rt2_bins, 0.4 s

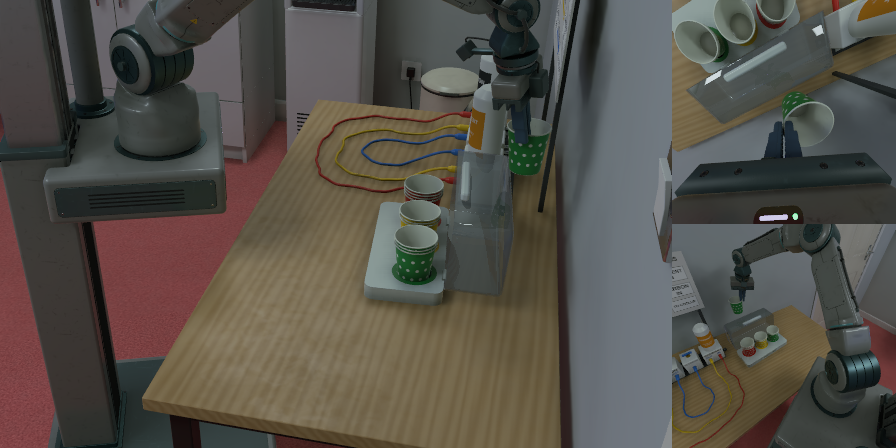R 663 -202 266, 22 1 -97, 61 78 15, 3. Base. Camera 163 -1371 856, 14 84 -53, 99 -15 2

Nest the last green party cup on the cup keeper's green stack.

0 53 118 143 132 130 71 254 128 128 128
